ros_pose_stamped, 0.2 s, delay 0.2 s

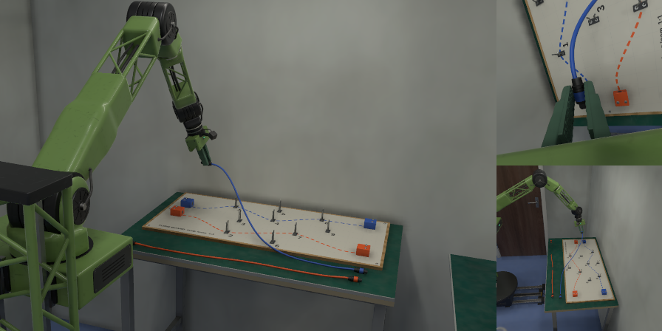R 1048 69 220, 26 -25 -93, -96 -4 -26, 16. Base. Camera -855 -772 859, 90 32 -29, 35 -94 4
pose: {position: {x: 1.0483, y: 0.0690, z: 0.2196}, orientation: {x: -0.698, y: 0.692, z: -0.186, w: 0.002}}
gripper: {position: 0.0162}
base: {forward: 0.0000, left: 0.0000, turn_left: 0.000}

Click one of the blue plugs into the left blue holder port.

pose: {position: {x: 1.1259, y: 0.0490, z: 0.1667}, orientation: {x: -0.696, y: 0.689, z: -0.200, w: 0.016}}
gripper: {position: 0.0000}
base: {forward: 0.0001, left: 0.0000, turn_left: 0.000}
